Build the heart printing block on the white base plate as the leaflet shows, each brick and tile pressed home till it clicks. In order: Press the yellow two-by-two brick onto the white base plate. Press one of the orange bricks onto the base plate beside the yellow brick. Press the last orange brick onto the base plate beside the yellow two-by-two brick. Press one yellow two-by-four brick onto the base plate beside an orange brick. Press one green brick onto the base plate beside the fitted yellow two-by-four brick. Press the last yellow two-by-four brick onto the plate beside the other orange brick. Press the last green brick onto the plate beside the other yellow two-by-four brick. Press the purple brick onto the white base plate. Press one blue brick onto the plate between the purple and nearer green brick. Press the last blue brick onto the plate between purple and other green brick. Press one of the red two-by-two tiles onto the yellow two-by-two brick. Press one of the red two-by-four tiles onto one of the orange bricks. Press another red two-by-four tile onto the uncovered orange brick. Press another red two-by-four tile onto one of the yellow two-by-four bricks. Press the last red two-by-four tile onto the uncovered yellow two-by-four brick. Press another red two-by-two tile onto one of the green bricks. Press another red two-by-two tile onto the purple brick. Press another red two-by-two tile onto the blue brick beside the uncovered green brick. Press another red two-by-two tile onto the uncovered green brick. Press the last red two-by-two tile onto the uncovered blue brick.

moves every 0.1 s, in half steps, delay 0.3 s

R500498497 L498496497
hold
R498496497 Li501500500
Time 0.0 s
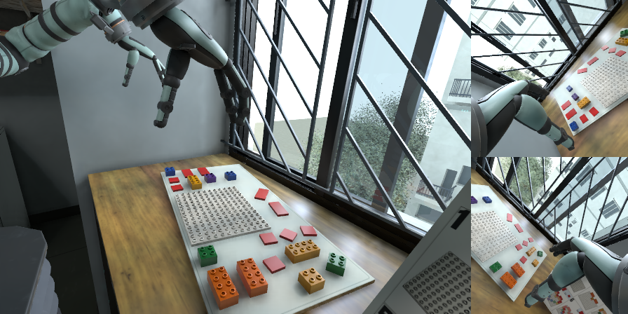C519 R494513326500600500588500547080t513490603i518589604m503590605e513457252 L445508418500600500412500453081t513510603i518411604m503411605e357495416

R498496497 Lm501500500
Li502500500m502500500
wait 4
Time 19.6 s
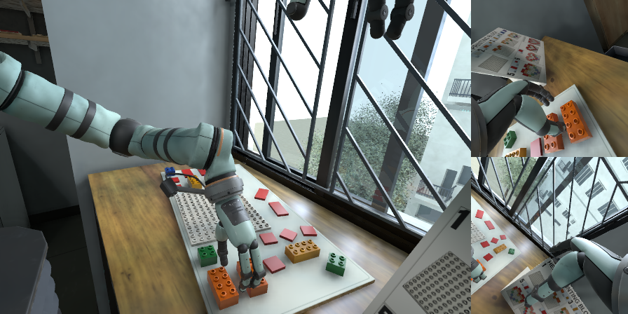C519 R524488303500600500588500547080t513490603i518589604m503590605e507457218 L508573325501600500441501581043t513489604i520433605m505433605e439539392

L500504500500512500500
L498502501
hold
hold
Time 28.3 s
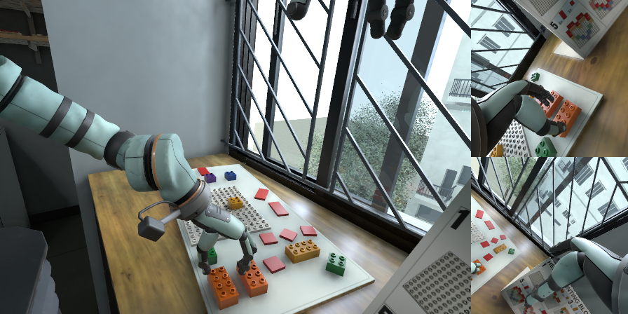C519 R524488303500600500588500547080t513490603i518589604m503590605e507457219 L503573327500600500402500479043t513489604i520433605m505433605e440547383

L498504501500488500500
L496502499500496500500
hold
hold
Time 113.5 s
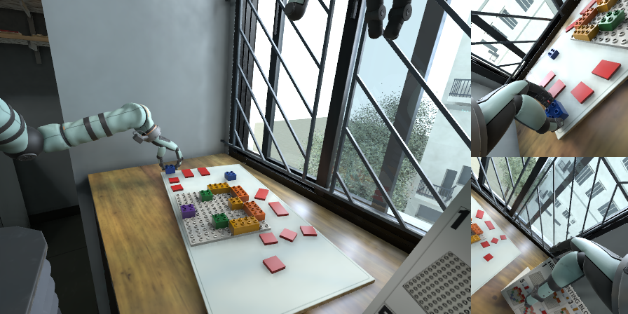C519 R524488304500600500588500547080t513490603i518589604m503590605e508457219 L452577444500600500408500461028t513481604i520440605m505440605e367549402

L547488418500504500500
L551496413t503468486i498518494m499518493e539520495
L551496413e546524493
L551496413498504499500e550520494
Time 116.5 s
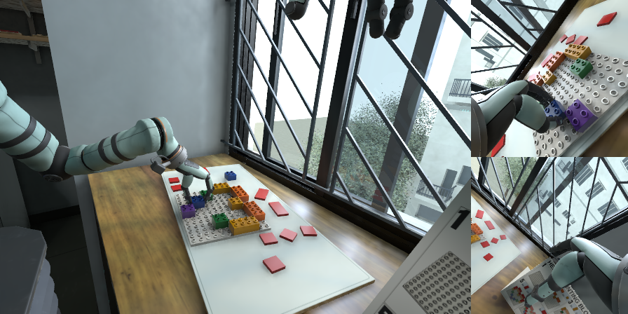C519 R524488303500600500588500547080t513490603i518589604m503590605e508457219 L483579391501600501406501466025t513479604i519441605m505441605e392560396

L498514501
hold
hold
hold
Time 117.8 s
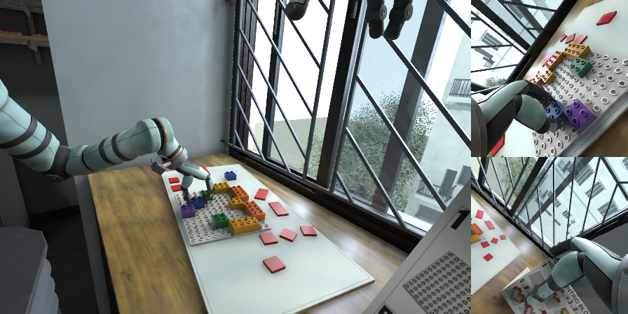C519 R524488304500600500588500547080t513490603i518589604m503590605e507457219 L483579391500600500406500466031t513482604i519438605m505438605e392560396

L524466559500496500500i501500500m500499500
L534480577500496500500
L535492585500496500500i500502500
L535496587500496500500e532482512
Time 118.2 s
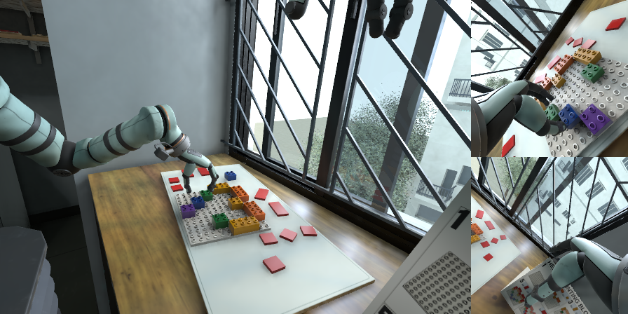C519 R524487303500600500588500547080t513490603i518589604m503590605e507457219 L485571395500600500406500465045t513488604i520430605m505431605e395557399

L536496590502494499500
L537496588502494499500
L535496587502496499500
L531498580502496499500
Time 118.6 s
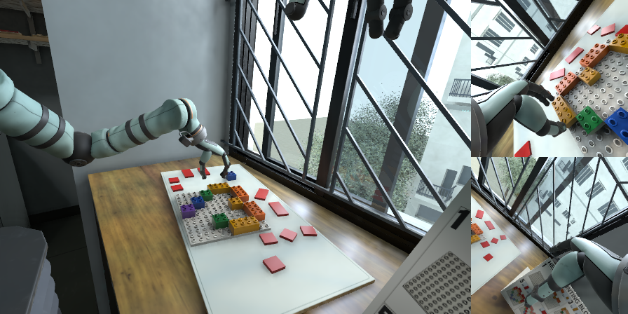C519 R524488304500600500588500547080t513490603i518589604m503590605e507457219 L493570414499600499407499463044t513489604i520433605m505433605e401552403

L527502571502496499500
L523508557
L517514542502498499500
L508518523
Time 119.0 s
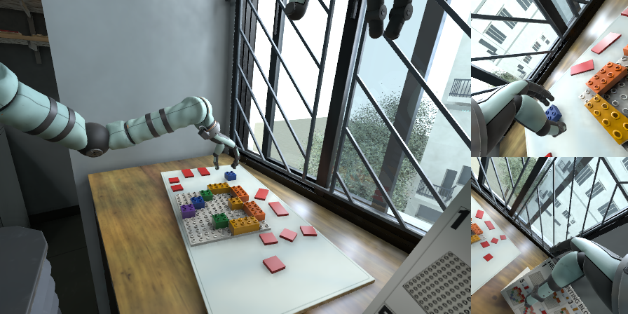C519 R524488304500600500588500547080t513490603i518589604m503590605e507457218 L501570433499600500409499460044t513489604i520433605m505433605e410545406

L502518507502498499500
L498512499
L499504498
L499500498500500500500
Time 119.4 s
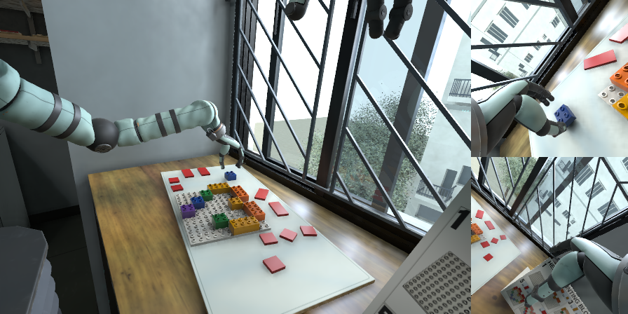C519 R524488304500600500588500547080t513490603i518589604m503590605e507457218 L505574441500600500409500458044t513489604i520433605m505433605e415543406

hold
hold
L498508499
L499522502500498500500t500497500i500503500m500503500
L499524502t500495500i500505500m500505500
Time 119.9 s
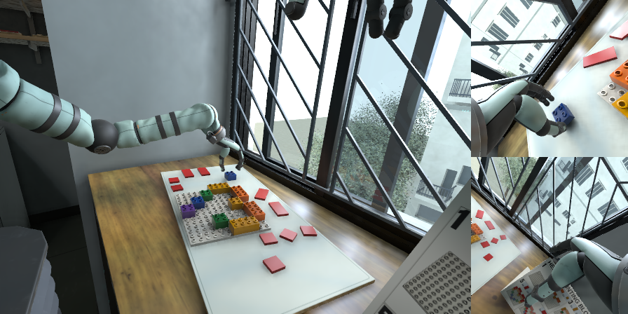C519 R524488304500600500588500547080t513490603i518589604m503590605e507457218 L505575441500600500409500458044t513489604i520433605m505433605e415543406

L498518499i500505500m500505500
Lt500496500i500505500m500505500
Lt500496500i500504500
L498496499t499500500i500501500m500501500
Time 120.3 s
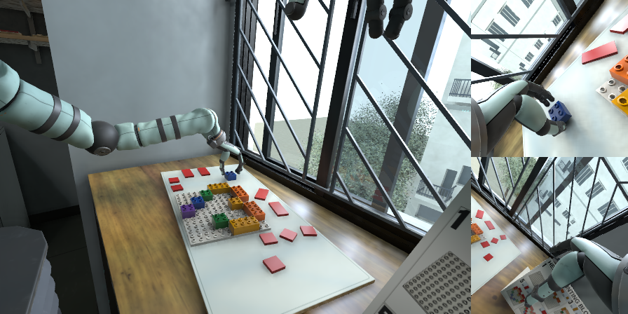C519 R524488304500600500588500547080t513490603i518589604m503590605e507457218 L505579441500600500410500457039t513487604i520435606m505435605e416544405

Lt500492499i500505499m500505499
Lt501482496i499509498m500509497
Lt502476493i499512497m500512496
Lt502481495i499510498m500509497
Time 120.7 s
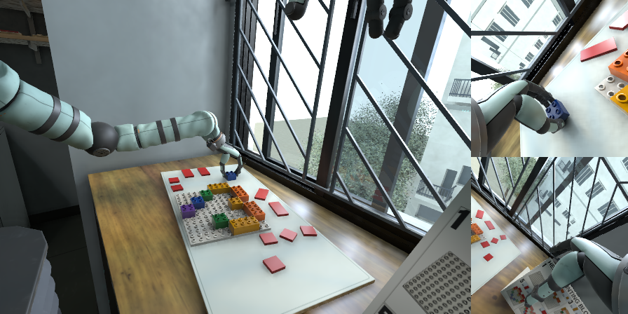C519 R524488304500600500588500547080t513490603i518589604m503590605e507457218 L505581441500600500410500457030t513483604i520440605m505440605e415544405

Lt501485496i499509498
Lt501489498i499507499m500506499
Lt500492499i499505499m500505499
Lt500494499i499504499m500504499
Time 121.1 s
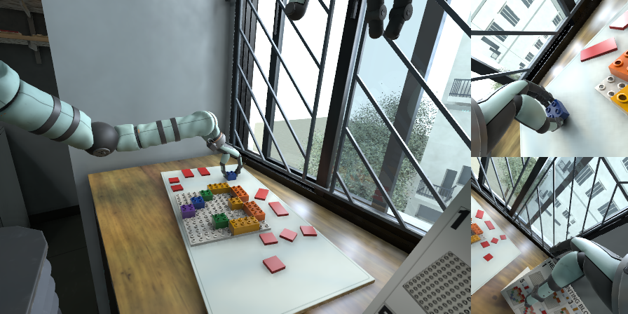C519 R524488304500600500588500547080t513490603i518589604m503590605e507457218 L505581441500600500410500457026t513481604i520442605m505441605e415544405

Lt500495499i500503499m500503499
L499492498t500497499i500501499m500502499
L499474498i500501500m500501500
L498454493t501494499i500502500m500502499
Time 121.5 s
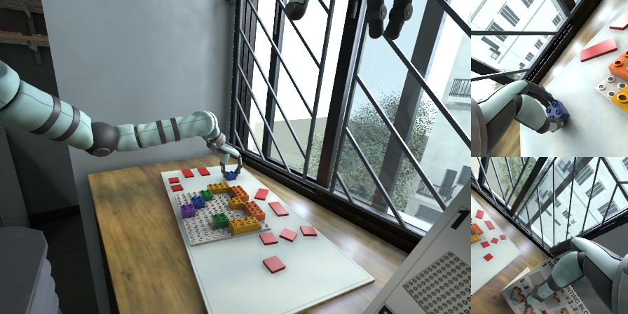C519 R524488304500600500588500547080t513490603i518589604m503590605e507457218 L505581441500600500410500457028t513482605i520442605m505442605e415544405

L491448468t502483496i499508498m500507497
L483456437500502500500t503472491i498514496m499513495
L479474415500504500500t504466486i498517494m499517493
L477490401500504500500
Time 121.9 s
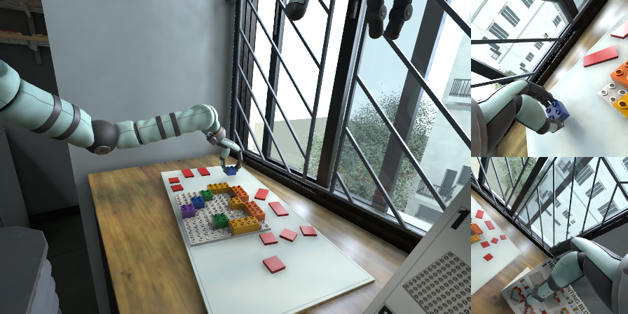C519 R524488304500600500588500547080t513490603i518589604m503590605e507457218 L505574440500600500410500457028t513482604i520441605m506441605e415543406

L476498397498504501500i498518494
L476500399498506501500
L476500399
L476498397499504502500
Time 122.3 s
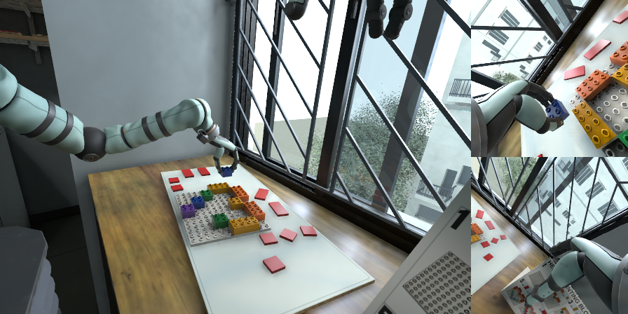C519 R524488304500600500588500547080t513490603i518589604m503590605e507457218 L500570421500600501409501459025t513480604i521442605m505442605e409548404

L477498395499504502500
L476500399498504501500
L476502405498504501500
L479506415499504502500
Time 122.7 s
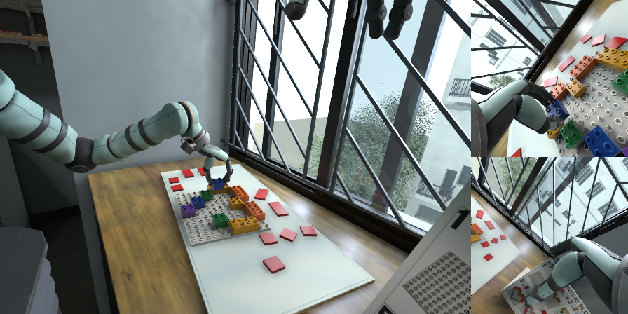C519 R524488304500600500588500547080t513490603i518589604m503590605e507457219 L494570396500600501407501462025t513480604i521442605m506442605e405556398

L485520439499504502500
L490532464
L495530482498502499500
L497524495
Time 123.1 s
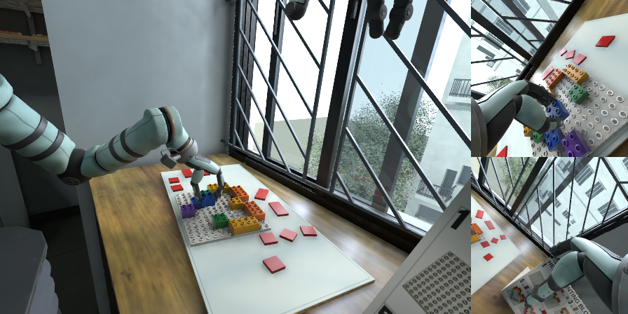C519 R524488303500600500588500547080t513490603i518589604m503590605e507457219 L490573379500600501406500465025t513480604i521442605m506442605e405561392

L498512499
L498502499
hold
hold
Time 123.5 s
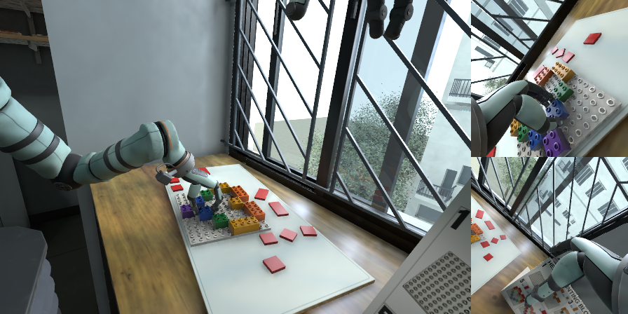C519 R524488304500600500588500547080t513490603i518589604m503590605e507457219 L490578377500600501406500466025t513480604i521442605m506442605e402563390

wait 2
L498498499500496500500
L497498497500494500500
L495498496500496500500
L495500496
L497502497
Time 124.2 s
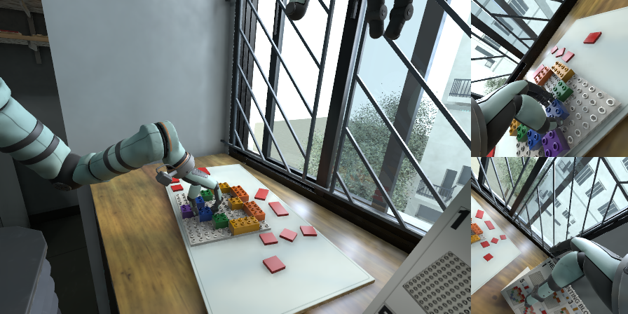C519 R524488303500600500588500547080t513490603i518589604m503590605e507457219 L490578377500600500407500464025t513480604i521442605m506442605e402563390

L496506499
L498510499
L498514499
L498514499
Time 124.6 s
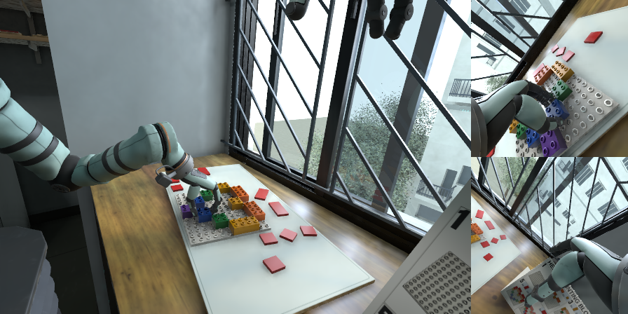C519 R524488303500600500588500547080t513490603i518589604m503590605e507457219 L489579376500600500407500463025t513480604i521442605m506442605e402563389

L498514499
hold
hold
hold
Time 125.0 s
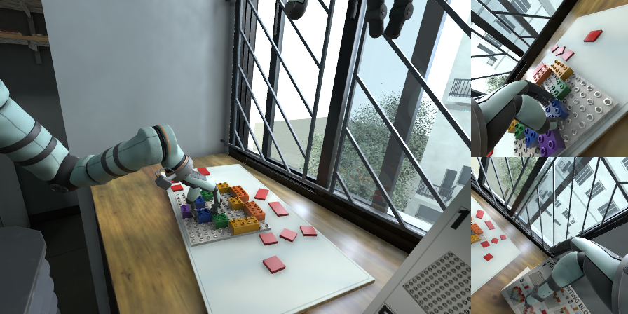C519 R524487303500600500588500547080t513490603i518589604m503590605e508457219 L489580376500600500407500463025t513480604i521443605m506442605e402563389

L498504499t501482495i498509498m500509497
L498494499t500499500i500500501m500500501
L498494499t500501500i500499500m500499500
Lt500501500i500499500m500499500
L496494499t500501499i500498499m500498499
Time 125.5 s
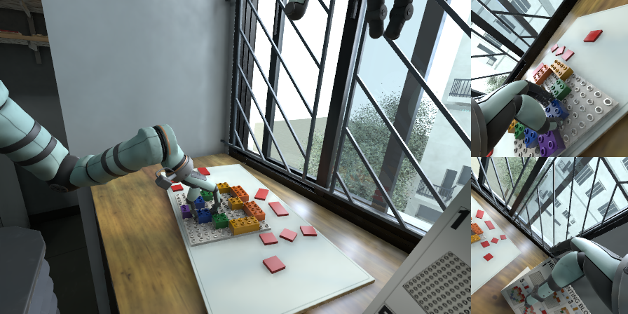C519 R524488303500600500588500547080t513490603i518589604m503590605e508457219 L489579376500600500407500463026t513481604i521442605m506442605e402564389

L496490499t500501500i500497500m500497500
L498482499t500505500i500494500m500494500
L498472499t500504500
L496466505t500502500i499498500m500498500
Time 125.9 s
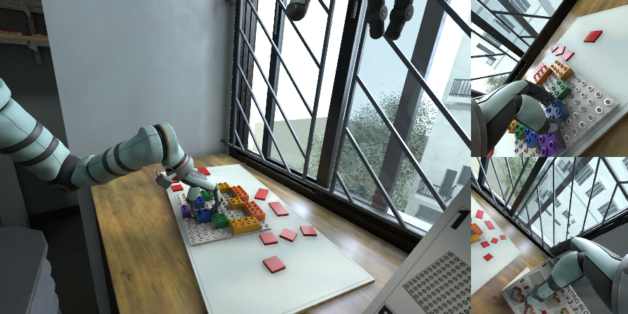C519 R524488304500600500588500547080t513490603i518589604m503590605e507457219 L489579376500600500407500463031t513483604i521440605m506440605e402564389

L492464512
L485470523
L481478528
L486488519t500499500
